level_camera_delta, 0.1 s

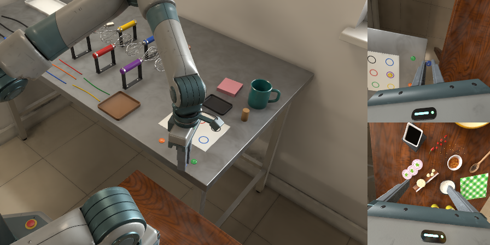R -79 683 252, 0 100 0, -58 0 -81, 128. L 29 785 656, 0 100 -1, -35 -1 -94, 19. Camera 1644, 3 69 72, 100 -4 0

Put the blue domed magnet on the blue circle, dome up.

R500500500500500500500 L529501561501491500481
